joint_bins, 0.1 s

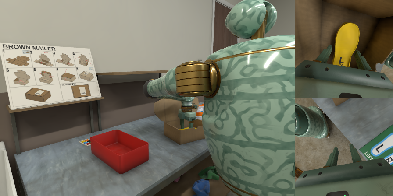R joints 89 59 -82 109 122 -100 -10, 468 -260 147, -1 17 -99, 100 0 -1, 36. L joints 89 15 -100 81 108 -91 17, 515 42 42, 0 -1 -100, -98 -22 0, 71. Torso joints 285. Base. Camera -415 504 422, 96 -23 -17, -23 -97 -2

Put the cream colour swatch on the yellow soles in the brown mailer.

128 128 128 128 128 128 128 83 133 129 129 132 134 124 131 166 128 128 128 128
